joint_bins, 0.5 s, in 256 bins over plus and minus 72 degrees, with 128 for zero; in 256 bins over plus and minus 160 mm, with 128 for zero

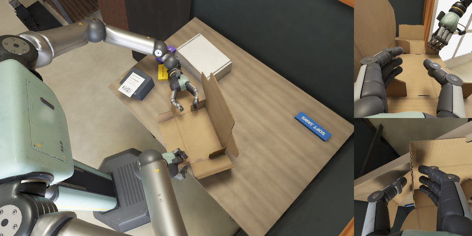R joints 85 39 -116 132 -64 -50 86, 430 -143 59, 47 7 -88, -2 100 8, 24, tips 0 -22 145, 23 19 146, 0 20 146, -23 20 146. L joints 48 44 -75 74 -29 57 121, 538 73 105, -3 -100 -7, -100 3 -5, 42, tips 0 31 145, 23 -28 147, 0 -29 147, -23 -29 147. Torso joints 779. Base. Camera 440 -352 967, 4 41 -91, 94 -33 -11

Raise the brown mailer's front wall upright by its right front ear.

128 128 128 128 128 128 128 21 128 133 128 128 122 128 128 123 128 128 123 128 128 128 128 128 128 128 128 84 128 128 128 128 128 128 128 128 128 128 129 128 128 128 128 128
